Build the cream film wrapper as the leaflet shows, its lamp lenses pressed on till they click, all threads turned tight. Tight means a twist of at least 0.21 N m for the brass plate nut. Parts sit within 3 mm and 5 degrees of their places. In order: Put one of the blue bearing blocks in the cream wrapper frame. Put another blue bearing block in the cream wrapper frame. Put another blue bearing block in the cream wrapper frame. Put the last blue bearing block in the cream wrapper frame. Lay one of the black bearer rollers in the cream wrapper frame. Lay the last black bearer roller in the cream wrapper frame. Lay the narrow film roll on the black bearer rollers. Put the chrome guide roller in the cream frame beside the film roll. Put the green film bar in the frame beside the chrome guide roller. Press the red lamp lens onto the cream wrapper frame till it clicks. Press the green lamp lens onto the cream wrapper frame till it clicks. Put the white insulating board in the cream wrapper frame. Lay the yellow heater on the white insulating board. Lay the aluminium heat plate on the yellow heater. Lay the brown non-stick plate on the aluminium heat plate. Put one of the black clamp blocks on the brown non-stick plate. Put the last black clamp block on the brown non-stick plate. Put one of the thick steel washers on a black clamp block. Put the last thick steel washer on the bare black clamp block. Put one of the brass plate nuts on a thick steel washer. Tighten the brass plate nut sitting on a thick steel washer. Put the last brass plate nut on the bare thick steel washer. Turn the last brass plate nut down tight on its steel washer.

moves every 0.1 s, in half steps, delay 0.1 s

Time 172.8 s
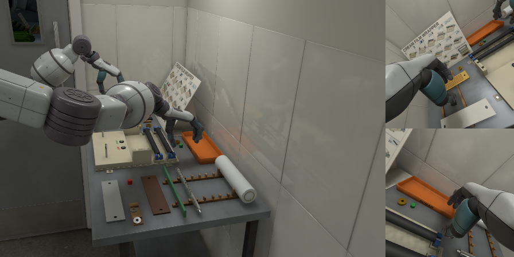C523 R501646561518598505594481530071t521513653i534604654m509604654e433576442 L410626643500600500405500470041t521472653i533411654m509411654e294633610

R561498420505500487500e498498432
R560496421504500486500e496498435
R560498421504500486500e494502439
R560496421505500487500e493502440
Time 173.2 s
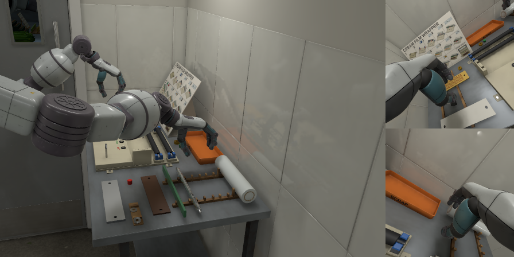C523 R515645543527596508591472529072t521512653i534604654m509604654e433576428 L410626642500600500404500470041t521472653i533411654m509411654e294632610

R562496421505500487500e492500442
R562496421505500487500e491502448
R558498425505500487500e489504452
R550494434504500489500
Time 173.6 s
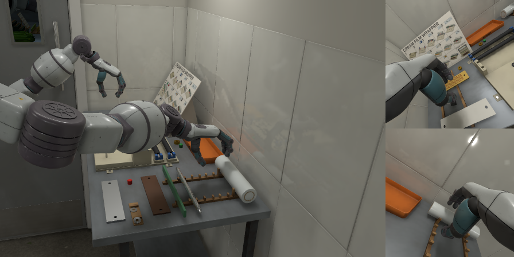C523 R528644526536593511588462528072t521512653i534604654m509604654e431576416 L410626642500600500405500470041t521472653i533411654m509411654e294633610

R540498447503500490500
R527498465502500492500
R515500479
R508500491
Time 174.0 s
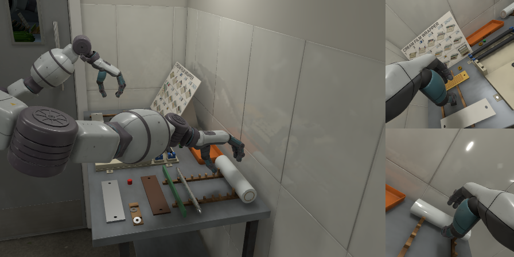C523 R536643516542590513586456527072t521512653i534604654m509604654e429577409 L410626642500600500405499470041t521472653i533411654m509411654e294633610

hold
hold
hold
R510520503500500496500t501502500i500498500m500498500
R519540507502500492500e495530525
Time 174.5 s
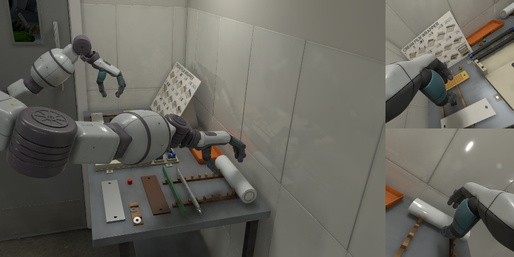C523 R537643515542590513586456527072t521512653i534604654m509604654e429577408 L410626643500600500405499470041t521472653i533411654m509411654e294633610

R518548508503502490500e493536528
R518540508502502492500
R517534507
R514530504
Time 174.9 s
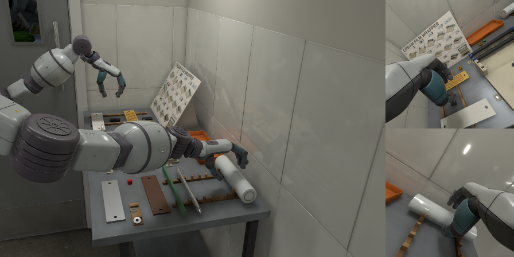C523 R541652517547587514583451526068t522514653i534603654m509603654e427584414 L410626643500600500405499470041t521472653i533411654m509411654e294633610

R512524503501500498500
R511520502
R505514503
R502506501
